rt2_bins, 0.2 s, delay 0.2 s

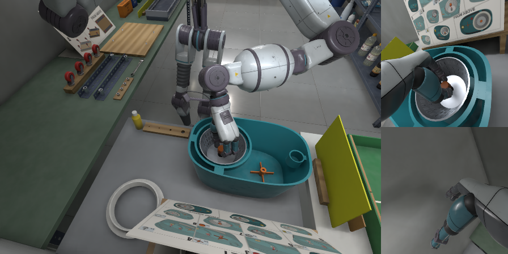R 727 -32 779, 68 60 -43, 70 -71 11, 119, tips 21 -14 152, 30 130 154, 6 130 155. L 567 326 136, 0 1 -100, -65 -76 -1, 18, tips 28 -39 153, 28 -81 154, 5 -74 155. Camera 973 385 749, -57 -26 -78, -38 92 -2

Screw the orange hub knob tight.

0 128 128 128 128 128 128 0 128 128 128 128 128 128 128 128 128 128 128 128 128 128 128 246 125 127 128 131 131 129 131 127 129
